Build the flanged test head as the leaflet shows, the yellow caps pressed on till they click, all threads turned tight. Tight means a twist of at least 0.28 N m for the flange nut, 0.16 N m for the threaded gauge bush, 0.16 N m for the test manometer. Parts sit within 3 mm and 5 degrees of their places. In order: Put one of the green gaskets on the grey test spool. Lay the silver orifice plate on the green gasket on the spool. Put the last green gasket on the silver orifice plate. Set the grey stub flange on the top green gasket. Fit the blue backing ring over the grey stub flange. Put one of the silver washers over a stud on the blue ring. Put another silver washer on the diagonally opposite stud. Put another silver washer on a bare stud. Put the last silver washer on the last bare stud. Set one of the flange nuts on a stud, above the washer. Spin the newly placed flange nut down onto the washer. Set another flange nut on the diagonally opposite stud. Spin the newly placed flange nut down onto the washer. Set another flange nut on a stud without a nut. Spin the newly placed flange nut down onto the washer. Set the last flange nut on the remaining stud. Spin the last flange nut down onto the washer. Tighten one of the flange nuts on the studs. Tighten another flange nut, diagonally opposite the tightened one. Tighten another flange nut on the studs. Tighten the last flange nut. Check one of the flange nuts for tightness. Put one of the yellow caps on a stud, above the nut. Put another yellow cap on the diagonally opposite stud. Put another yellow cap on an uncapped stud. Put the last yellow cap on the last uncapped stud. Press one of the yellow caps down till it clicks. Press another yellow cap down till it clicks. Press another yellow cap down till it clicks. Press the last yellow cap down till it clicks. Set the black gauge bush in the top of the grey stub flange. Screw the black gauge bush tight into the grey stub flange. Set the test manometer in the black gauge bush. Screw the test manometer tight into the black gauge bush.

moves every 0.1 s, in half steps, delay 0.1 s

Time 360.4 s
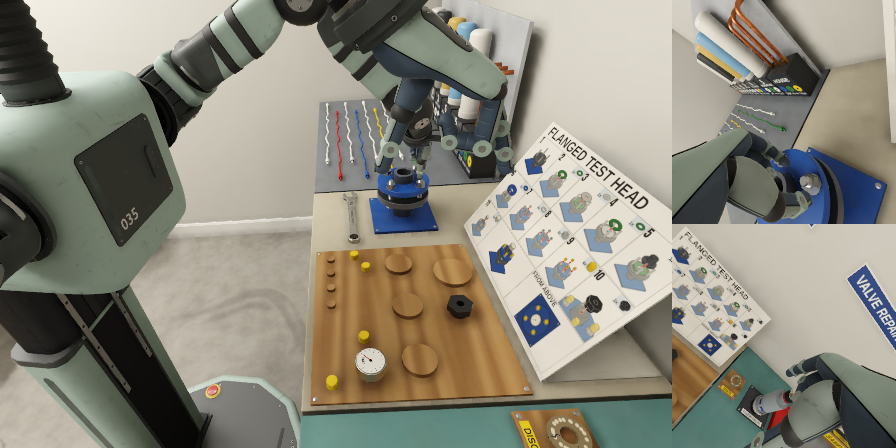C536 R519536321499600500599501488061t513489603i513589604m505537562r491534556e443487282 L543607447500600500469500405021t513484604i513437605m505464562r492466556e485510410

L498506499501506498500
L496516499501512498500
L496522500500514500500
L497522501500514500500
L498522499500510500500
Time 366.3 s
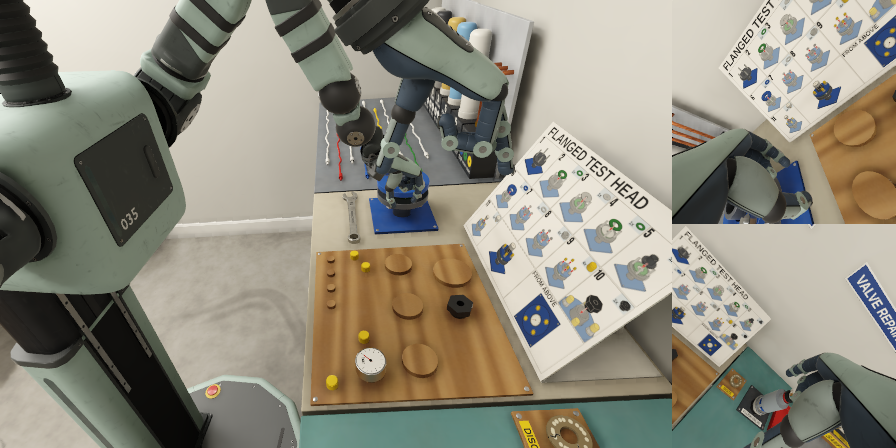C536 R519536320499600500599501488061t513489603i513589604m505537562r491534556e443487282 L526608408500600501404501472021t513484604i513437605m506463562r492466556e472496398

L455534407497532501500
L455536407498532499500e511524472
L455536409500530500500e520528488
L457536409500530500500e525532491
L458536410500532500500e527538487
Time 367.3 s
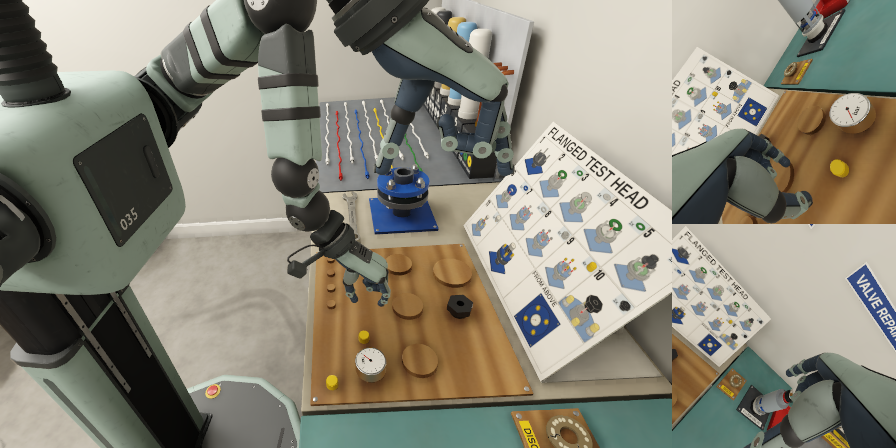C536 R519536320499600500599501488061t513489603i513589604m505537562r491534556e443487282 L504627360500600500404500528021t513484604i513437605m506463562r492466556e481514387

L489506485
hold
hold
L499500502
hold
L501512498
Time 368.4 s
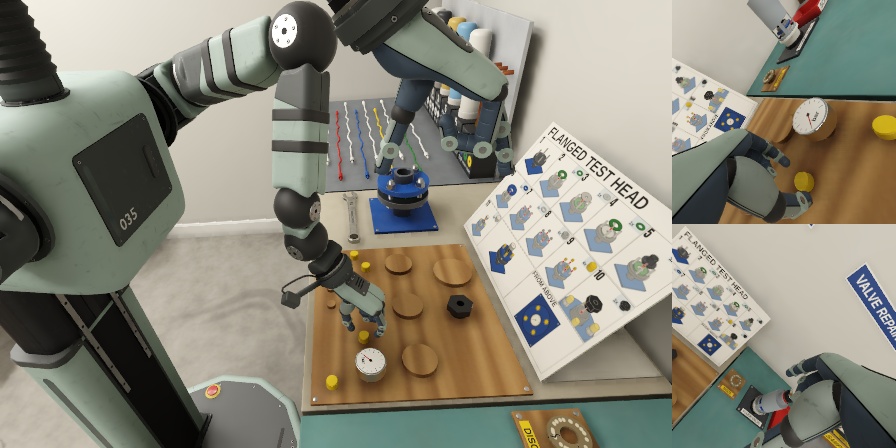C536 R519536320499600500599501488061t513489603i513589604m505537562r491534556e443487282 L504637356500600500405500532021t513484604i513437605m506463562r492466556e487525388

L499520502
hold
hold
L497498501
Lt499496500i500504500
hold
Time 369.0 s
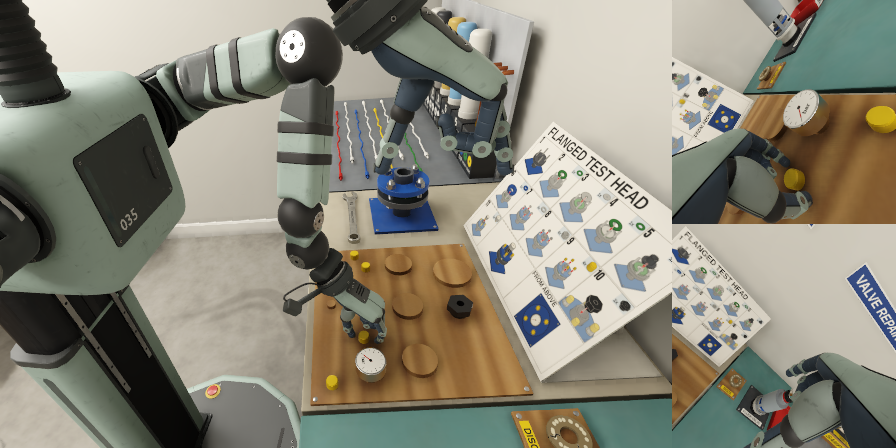C536 R519536320499600500599501488061t513489603i513589604m505537562r491534556e443487282 L504640356500600500405500532021t513484604i513437605m506463562r492466556e487527388

Lt500495500i500505500
Lt500496500i500505500
Lt500496500i500505500
Lt500496500i500505500
Lt500496500i500505500
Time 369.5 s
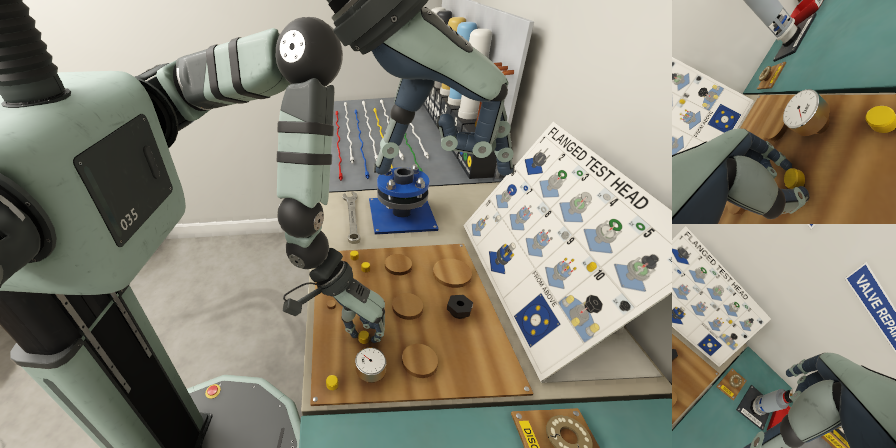C536 R519536320499600500599501488061t513489603i513589604m505537562r491534556e443487282 L504640356500600500405500532011t513478604i513444605m506463562r492466556e487527388

Lt500496500i500505500
Lt500499500i500501500
Lt500494498i501506498m500500499r500500499
Lt501489496i502511496m500500497r500500497
Lt501486495i502514495
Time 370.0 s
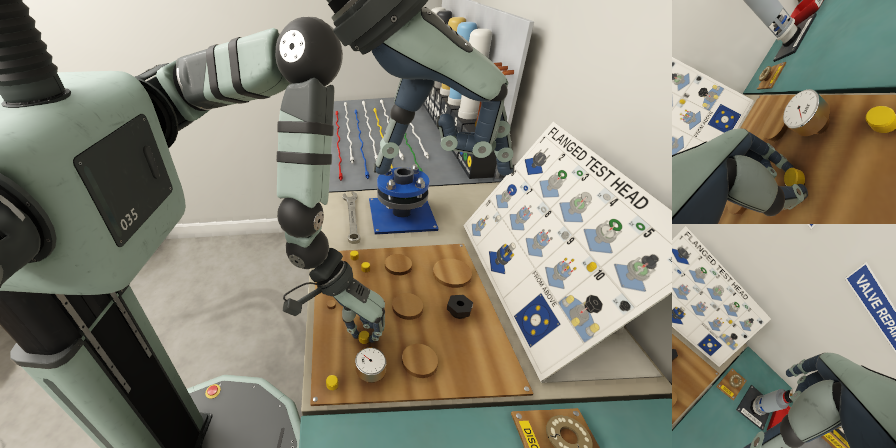C536 R519536320499600500599501488061t513489603i513589604m505537562r491534556e443487282 L504640356500600500405500532007t513476604i513448605m506463561r492466555e487527388

Lt501487496m500500497
Lt501487496m500500497r500500498
Lr500500498
Lm500500497r500500498
hold
L497496501m500500497r500500498
L497492501
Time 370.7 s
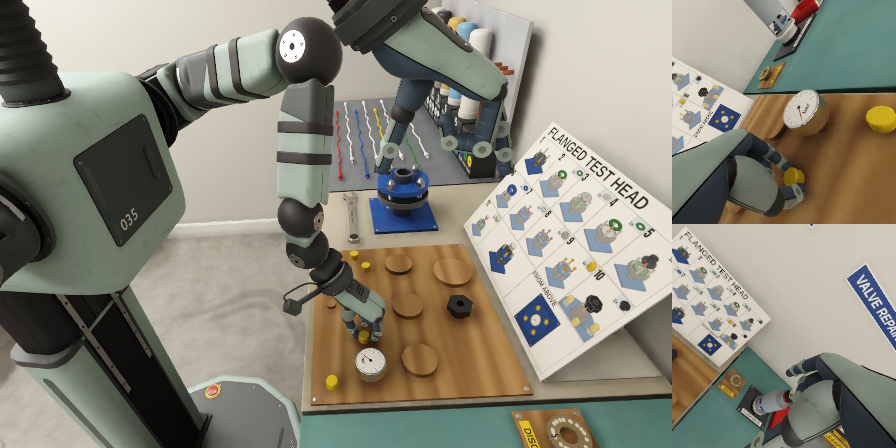C536 R519536320499600500599501488061t513489603i513589604m505537562r491534556e443487282 L504640356500600500405500532007t513475604i513448605m506463556r492466551e487527388

L500478504
L501462509m500499498r500499498
L508448529
L516438556
L526438579
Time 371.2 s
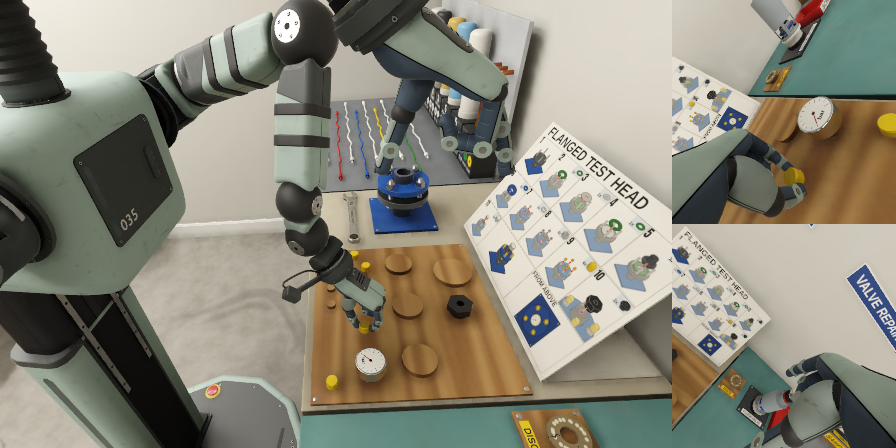C536 R519536320499600500599501488061t513489603i513589604m505537562r491534556e443487282 L506631360501600500405500532007t513475604i513448605m506462553r492465548e486517395

L531446590r499499499
L533452595
L534456598
L533458600
L533462600
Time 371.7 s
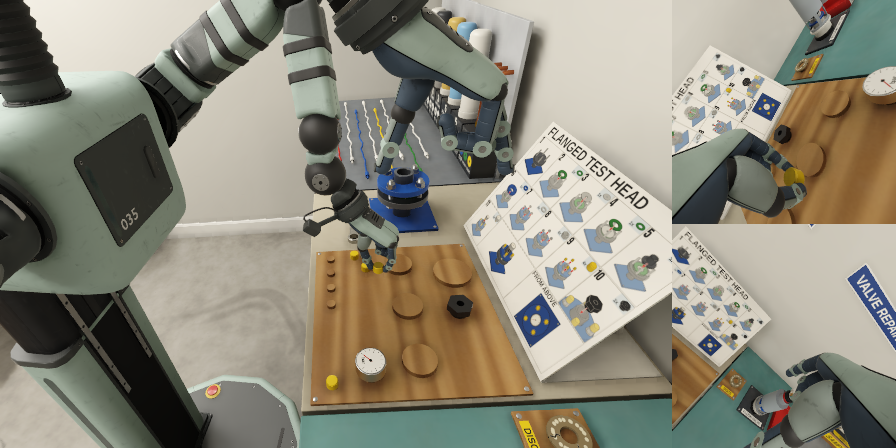C536 R519536320499600500599501488061t513489603i513589604m505537562r491534556e443487282 L514617385500600500405500532007t513475604i513448605m506462553r491464547e480505425

L533464600e458490604
L534466598e456494594
L535468600
L535470600
L536472603
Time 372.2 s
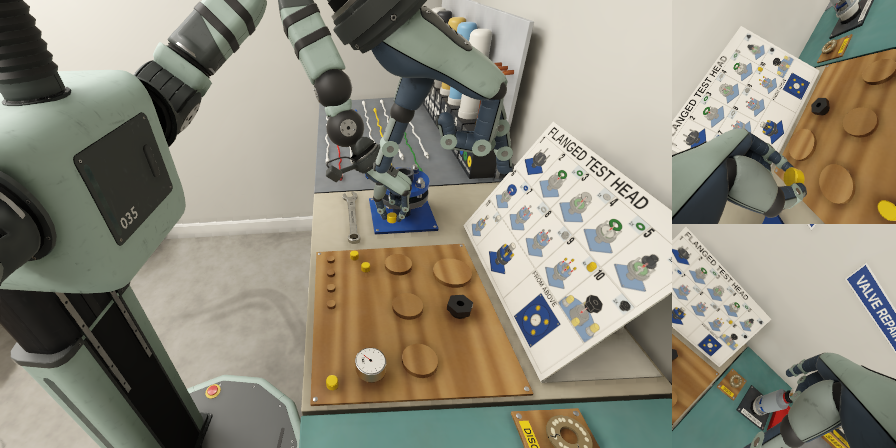C536 R519536321499600500599501488061t513489603i513589604m505537562r491534556e443487282 L524609412500600500405500532007t513475604i513448605m506462553r491464547e467503449

L535474602
L535478602
L536480603
L536484603
L536488603
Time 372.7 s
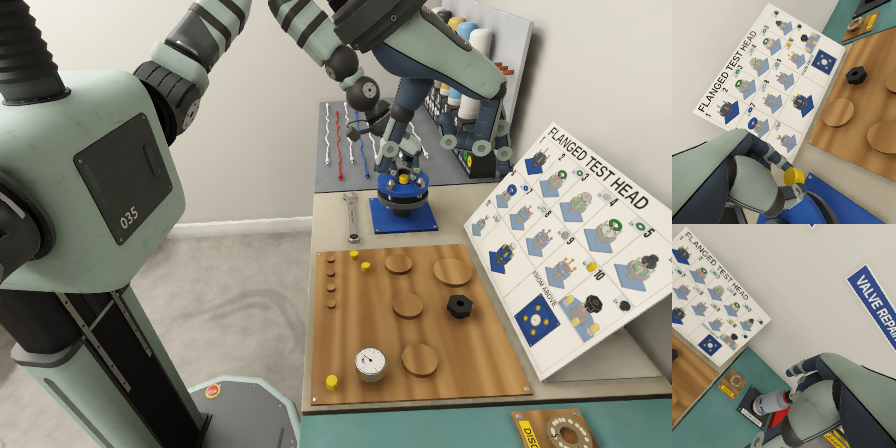C536 R519536321499600500599501488061t513489603i513589604m505537562r491534556e443487282 L533603440500600500405500533007t513475604i513448605m506462553r491464547e460506460

L536496598
L534508593
L523520572
L513528542
L506520517
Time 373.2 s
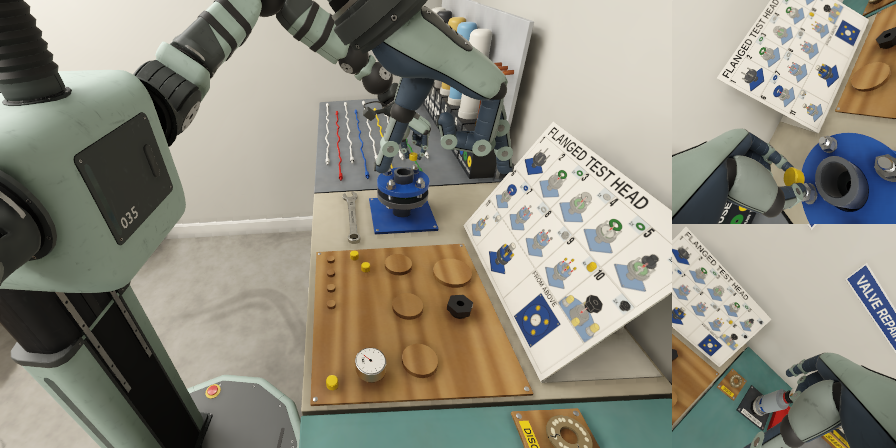C536 R519536321499600500599501488061t513489603i513589604m505537562r491534556e443487282 L541606463499600500405500532007t513475604i513448605m506462553r491464547e463515464

L501506503
hold
hold
L496498499
hold
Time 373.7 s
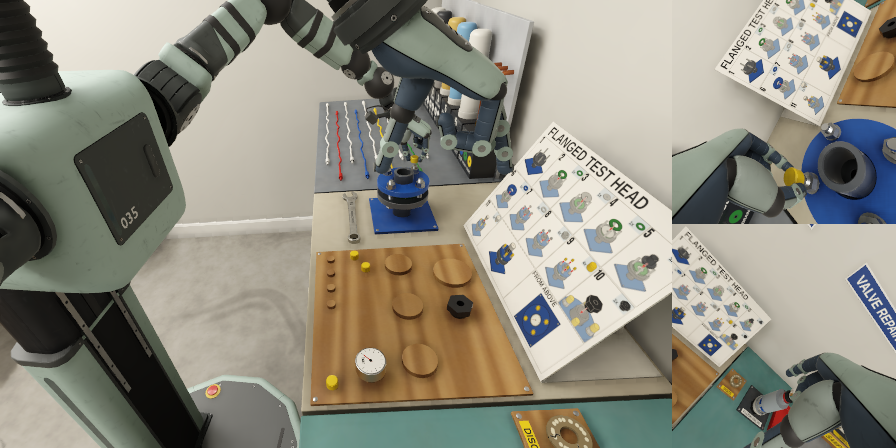C536 R519536321499600500599501488061t513489603i513589604m505537562r491534556e443487282 L542608465500600500405500532007t513475604i513448605m506462553r491464547e463516464

hold
L497498497
hold
hold
hold
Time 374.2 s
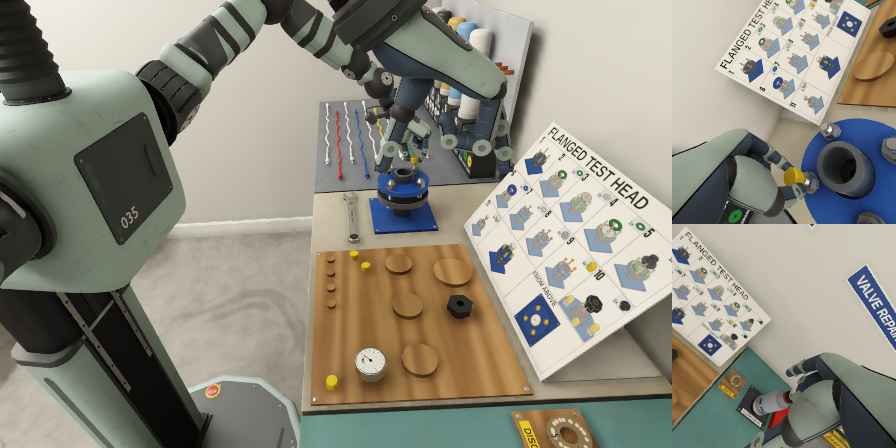C536 R519536321499600500599501488061t513489603i513589604m505537562r491534556e443487282 L542608465500600500405500532007t513475604i513448605m506462553r491464547e463516464

L499502497
L499506497
L499506497
hold
L498500499
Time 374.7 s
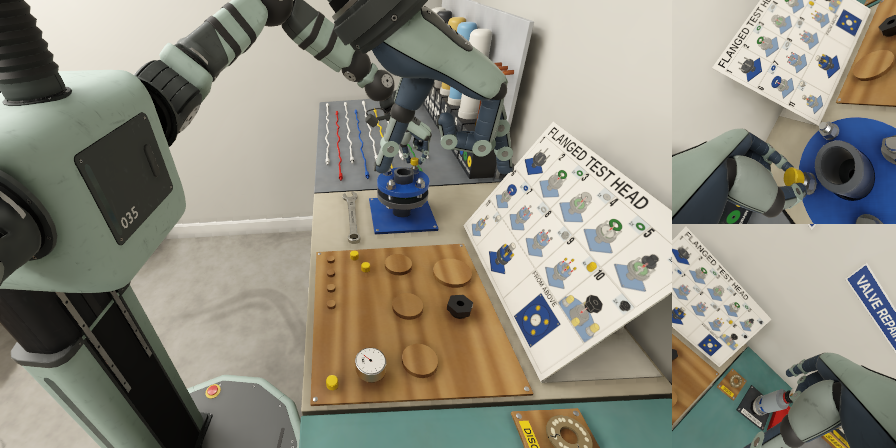C536 R519536321499600500599501488061t513489603i513589604m505537562r491534556e443487282 L542609464500600500405500532007t513475604i513448605m506462553r491464547e464517464

L500500500
hold
L501500498
hold
hold
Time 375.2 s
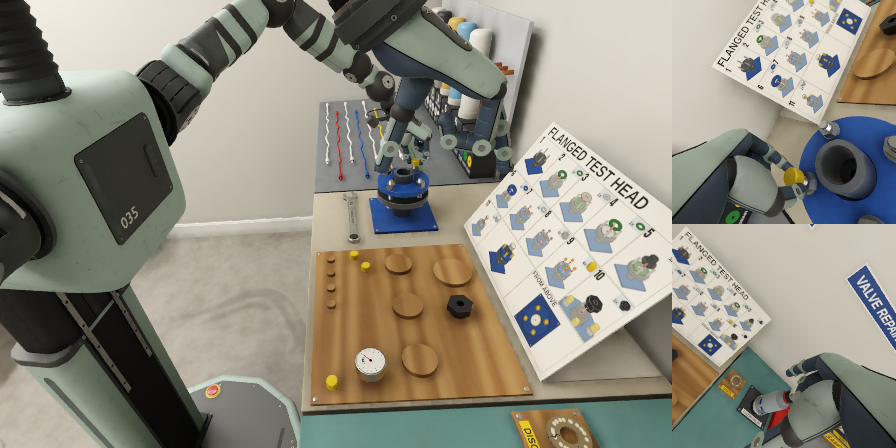C536 R519536321499600500599501488061t513489603i513589604m505537562r491534556e443487282 L543610465500600500405500532007t513475604i513448605m506462553r491464547e465518464

L498498499
L498500499
L496502499
L497502497
L497502497
hold
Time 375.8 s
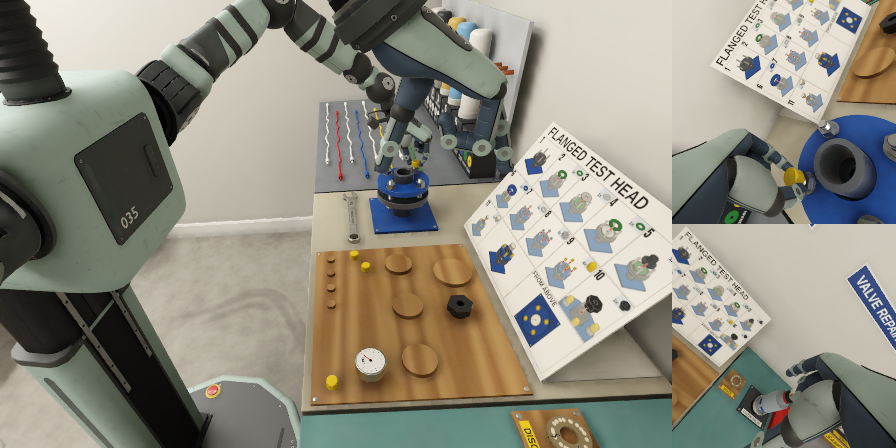C536 R519536321499600500599501488061t513489603i513589604m505537562r491534556e443487282 L543611465500600500405500532007t513475604i513448605m506462553r491464547e465518464

L496500499
hold
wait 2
Lt501493499i501507498
Lt500501500i500501500
Li500499500
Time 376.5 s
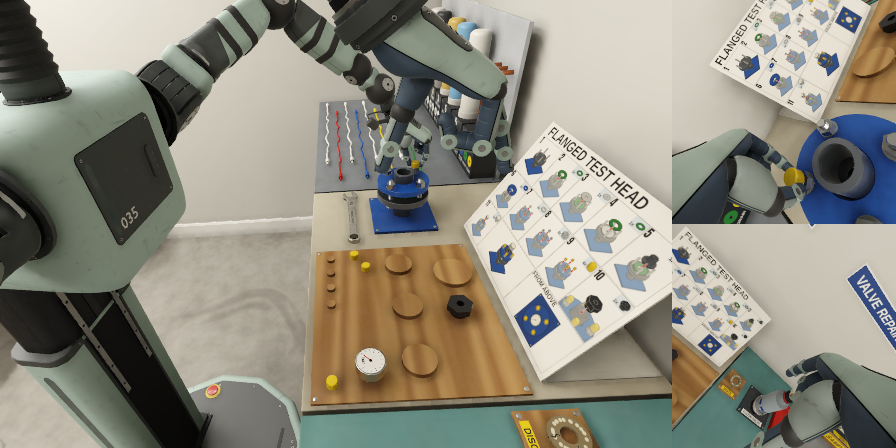C536 R519536321499600500599501488061t513489603i513589604m505537562r491534556e443487282 L543611465500600500405500532008t513476604i513448605m506462553r491464547e465518464

hold
Lt500500499i500499500
Lt500501500i500499500
Lt500503500i500497500
hold
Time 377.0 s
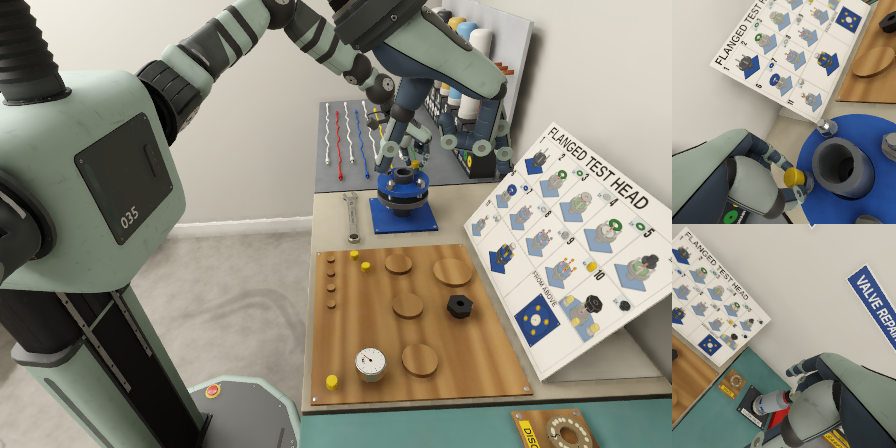C536 R519536321499600500599501488061t513489603i513589604m505537562r491534556e443487282 L543611465500600500405500532011t513477604i513446605m506462553r491464547e465518464

Li500497500m500501502r500501502
Li500498500m500501506r500501504
Lm500502506r500501504
Li500499500m499501506r500501505
Lm499500504r501501504
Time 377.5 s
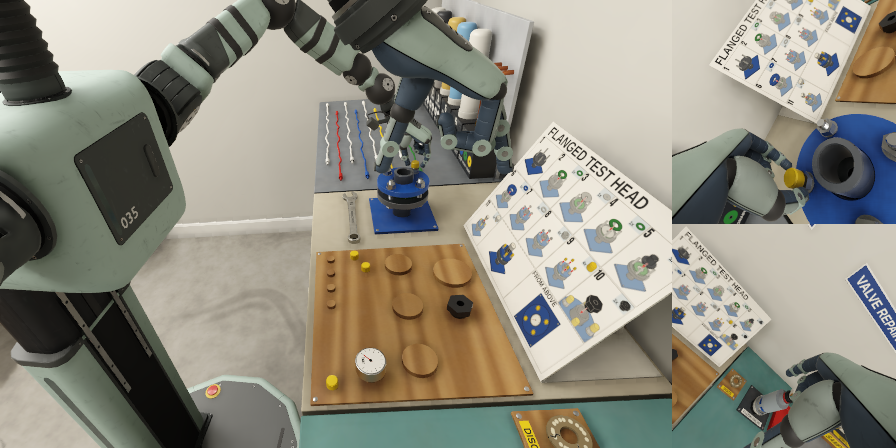C536 R519536321499600500599501488061t513489603i513589604m505537562r491534556e443487282 L543611465500600500405500532014t512480604i513442605m506464558r491465551e465518464

Lm500500502r501501504
Lm500500502
L498486499m500499501
L497466497m500499501e488488502
L489452478
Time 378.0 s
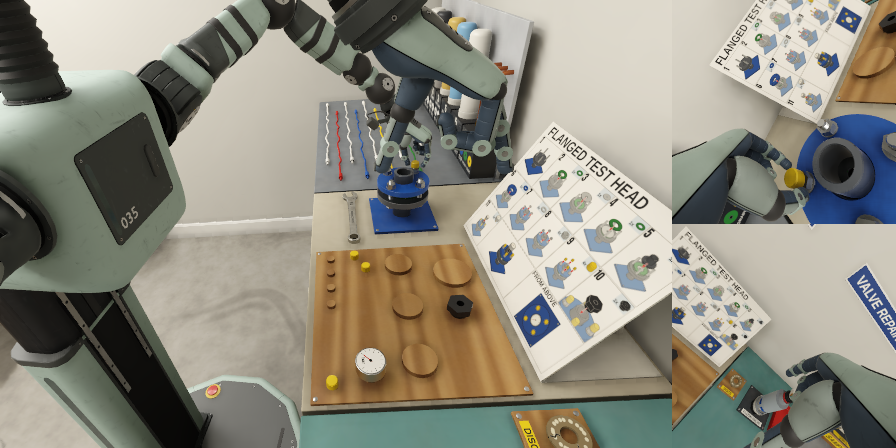C536 R519536321499600500599501488061t513489603i513589604m505537562r491534556e443487282 L543609465500600500405500532014t512480604i513441605m505464562r492466555e464517465

L475448449500502500500m500500501
L464458423t500504501i500496500
L456476405500504500500
L453492397
L453502397500502500500t500502500
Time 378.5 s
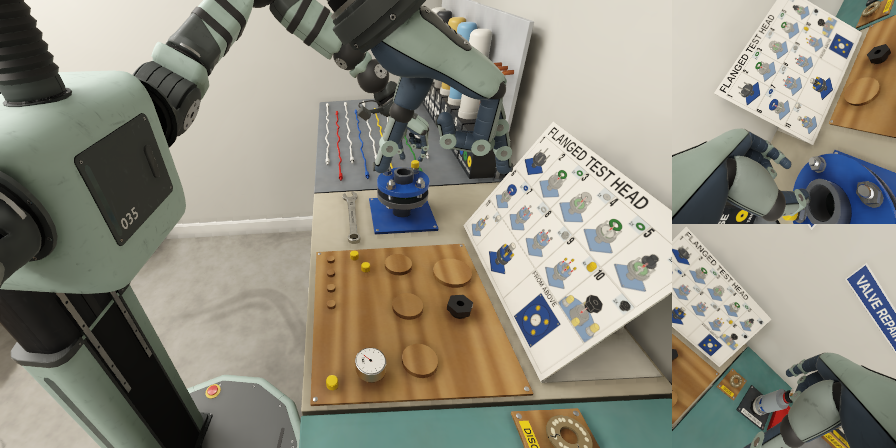C536 R519536321499600500599501488061t513489603i513589604m505537562r491534556e443487282 L536600447500600500406500534019t512483605i513438605m505464563r492466555e458505460

L455506398500502500500
L455508398500504500500
L453512397
L454514395500504500500e528490462
L453514397
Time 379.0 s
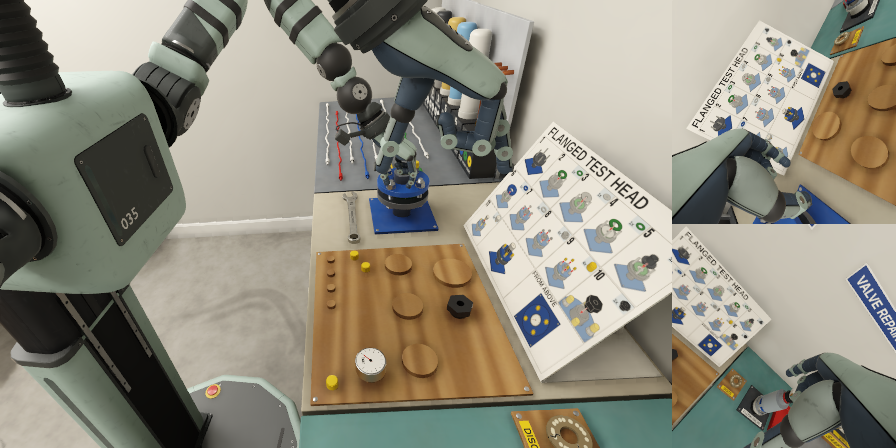C536 R519536321499600500599501488061t513489603i513589604m505537562r491534556e443487282 L524603420500600500407500536021t512484605i513437605m505464563r492466555e462500451

L453516397499502502500
L454518400499504502500
L455520398
L454522400500502500500
L454522400500502500500
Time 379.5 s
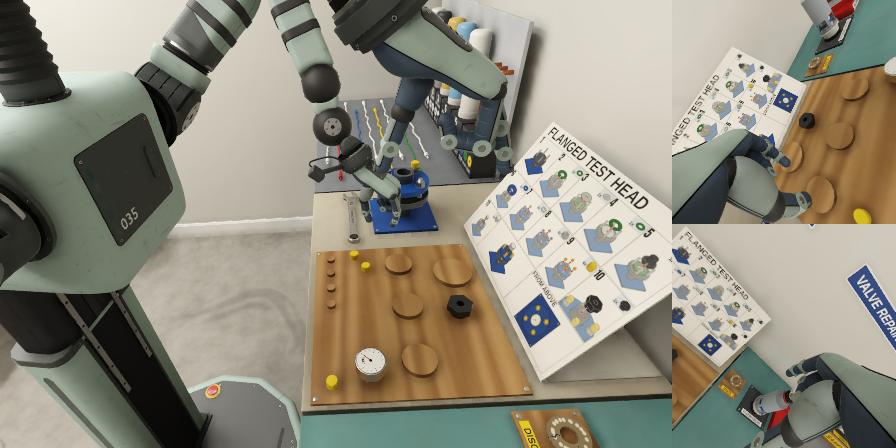C536 R519536321499600500599501488061t513489603i513589604m505537562r491534556e443487282 L513608393500600500408500539021t512484605i513437605m505464563r492466555e473498431

L454522400500504500500
L456524400
L456526400500502500500
L455528402500502500500
L457530403500502500500
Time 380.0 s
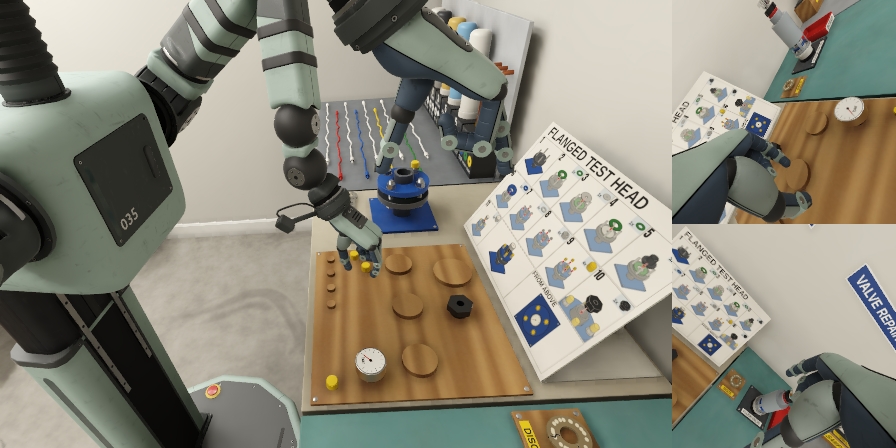C536 R519536320499600500599501488061t513489603i513589604m505537562r491534556e443487282 L501614365500600500409500542021t512484605i513437605m505464563r492466555e477501397

L457534403498504499500e500546408
L458536406e516564438
L461538413500502500500e526576457
L468536429500502500500e527576470
L478534452e523566481
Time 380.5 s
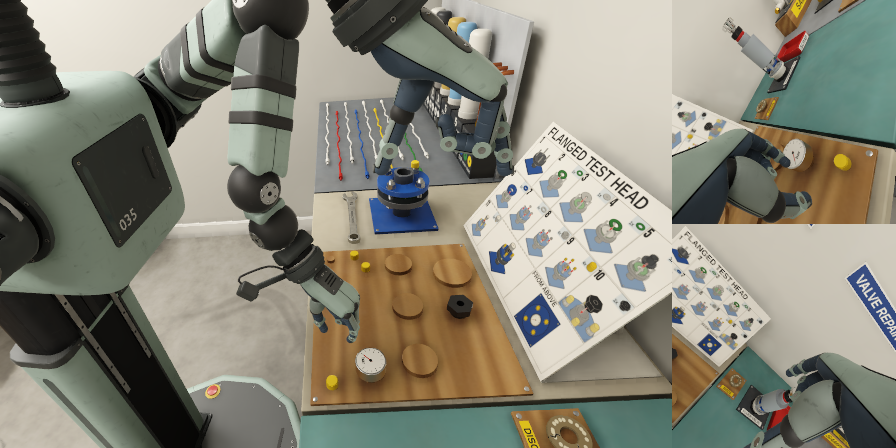C536 R519536320499600500599501488061t513489603i513589604m505537562r491534556e443487282 L491624340500600500410499544021t512484605i513437605m505464563r492466555e480518379

L486524475e514546491
L492510493e509522499
hold
hold
hold
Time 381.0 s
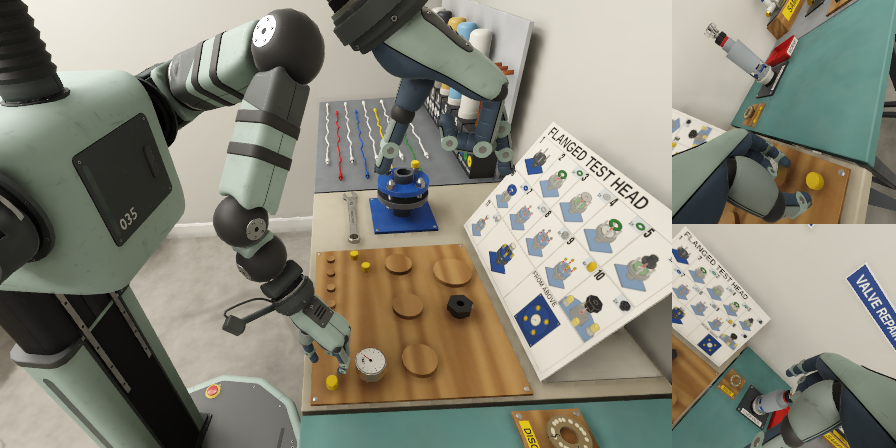C536 R519536320500600500599501488061t513489603i513589604m505537562r491534556e443487282 L489628335500600500410500544021t512484605i513437605m505464563r492466555e482524378

hold
hold
L500500504
hold
hold
L499498502
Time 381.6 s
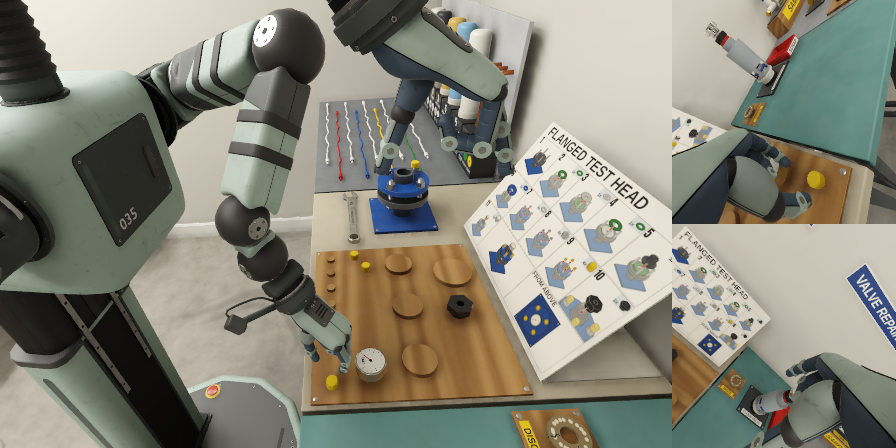C536 R519536320499600500599501488061t513489603i513589604m505537562r491534556e443487282 L489628336500600500410500544021t512484605i513437605m505464563r492466555e482524378

hold
L499500502
L501516498e512526507
L503532493e520546510
L503536493e523556513
L501534498e521554517
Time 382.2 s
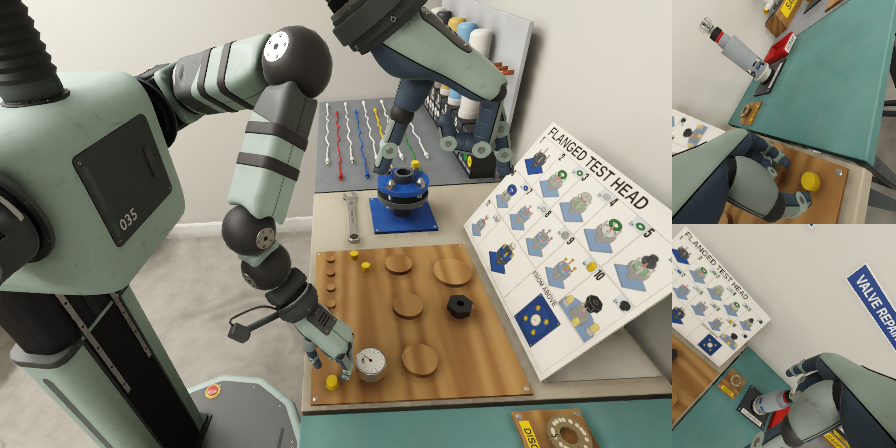C536 R519536320499600500599501488061t513489603i513589604m505537562r491534556e443487282 L490634334500600500410500544021t512484605i513437605m505464563r492466555e485531380

L500530500e516546515
L497526501498502499500e510534508
L497514501e506518507
Le503508503
L497500501
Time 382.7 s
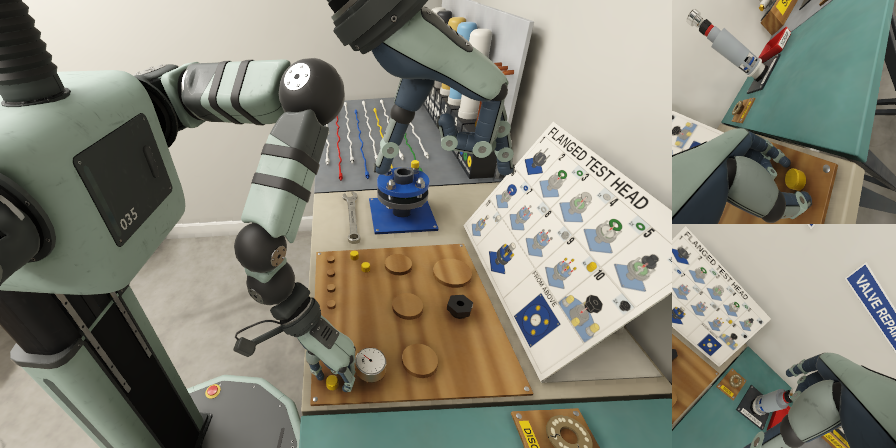C536 R519536320499600500599501488061t513489603i513589604m505537562r491534556e443487282 L490639334500600500411500545021t512484605i513437605m505464563r492466555e488539382

Lt501497500i500502500
Lt501494500i500505500
Lt500494500
Lt500495500i500505500
Lt500495500i500505500
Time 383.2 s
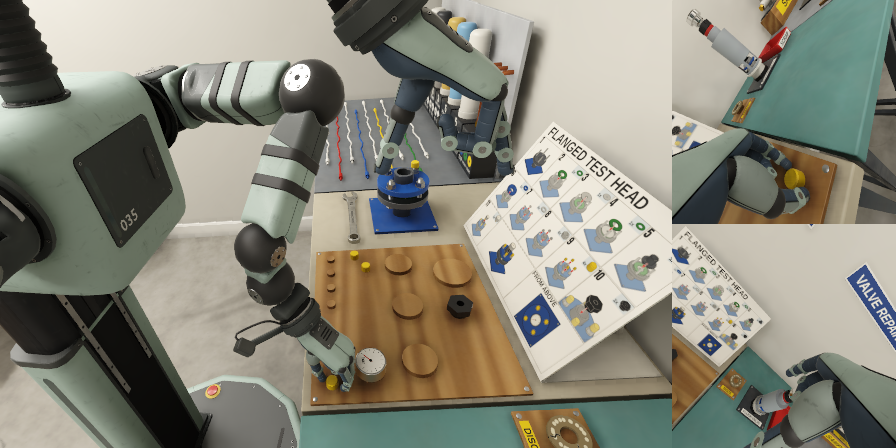C536 R519536320499600500599501488061t513489603i513589604m505537562r491534556e443487282 L490640334500600500411500545013t513478605i513442605m505464563r492466555e487539382

Lt500496500i500505500
Lt500496500i500505500
Lt499495500i500506500
Lt500495499i500505499m500500499
Lt501490497i502510497m500500498r500500498
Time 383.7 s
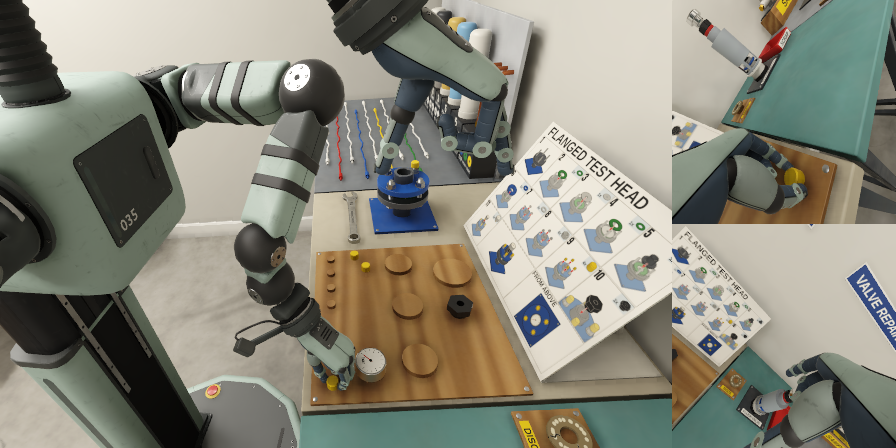C536 R519536320499600500599501488061t513489603i513589604m505537562r491534556e443487282 L490639334500600500411500545008t512475605i513446606m505464562r492466555e487539382

Lt502485495i503514495m500500497
Li502513495r500500497
Lt502484495i502515495m500500497
Lm500500497r500500498
Lr500500498
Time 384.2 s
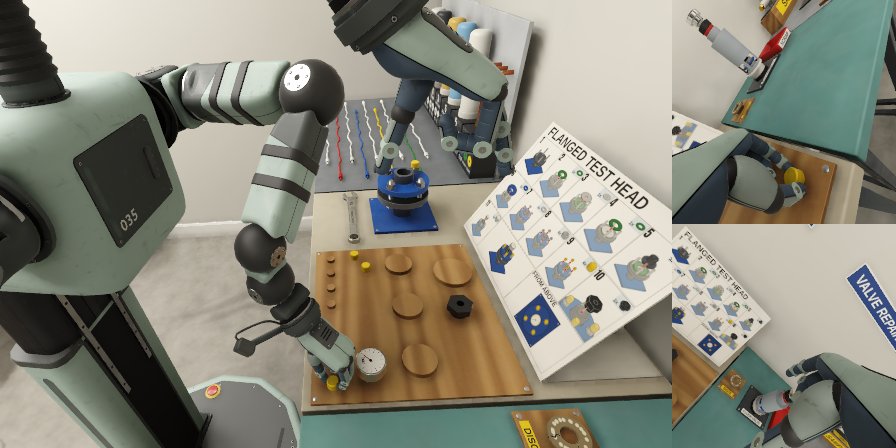C536 R519536320499600500599501488061t513489603i513589604m505537562r491534556e443487282 L490640334500600500411500545006t513474605i513447606m505463558r492466552e487539382

hold
L499494502m500500497r500500498
L499488502
L499474504r500500498
L499458508m500500498r500499498
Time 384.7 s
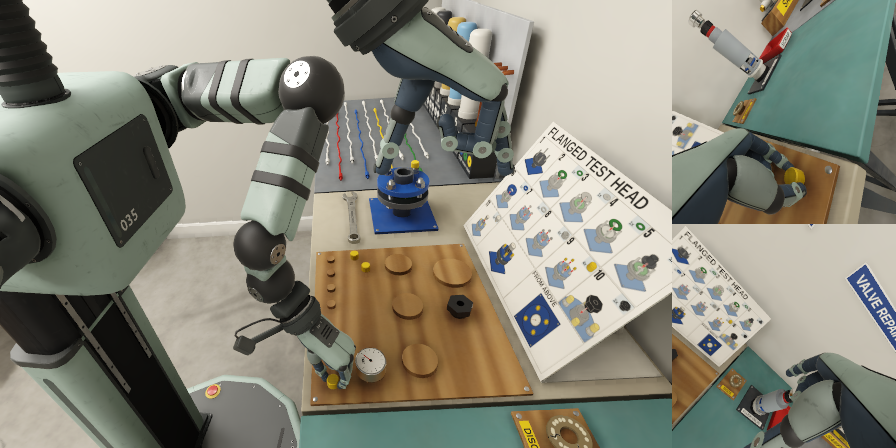C536 R519536320499600500599501488061t513489603i513589604m505537562r491534556e443487282 L490637335500600500411500545006t513474605i514447606m505463555r492466549e487537383

L504436521500498500500
L510422540
L517422561500496500500m500499499r499499499e506436571
L522430575e507444591
L524440585500496500500e503452605
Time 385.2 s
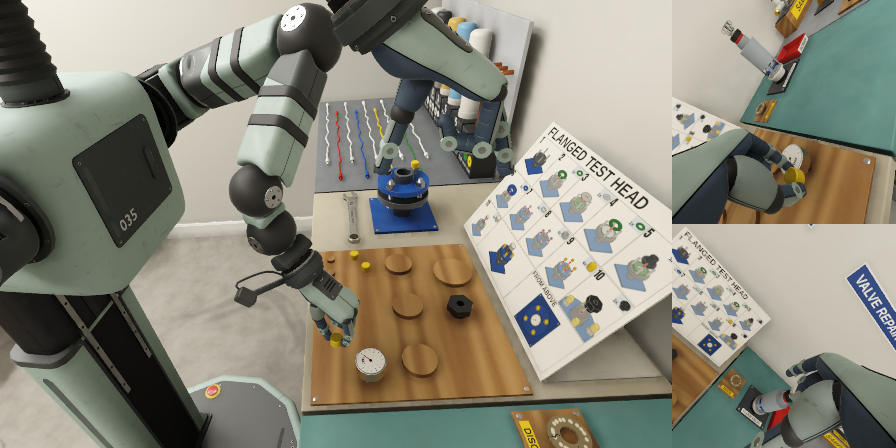C536 R519536320500600500599501488061t513489603i513589604m505537562r491534556e443487282 L494619346500600500409500543006t513474605i514447606m505463553r491465547e488521397

L526448590
L529458595500498500500
L530462598502496501500
L528466597
L530470596500498500500e459508641
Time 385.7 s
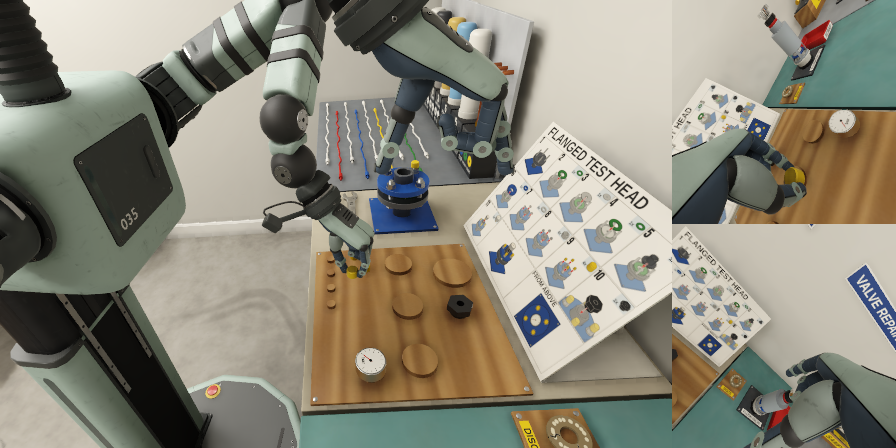C536 R519536320499600500599501488061t513489603i513589604m505537562r491534556e443487282 L502607372500600500408500540007t513474605i514447606m505462553r491464547e483513431

L532474599500496500500e448522641
L531478601
L530480603501496498500t503484495r500499499
L531484601
L532486599
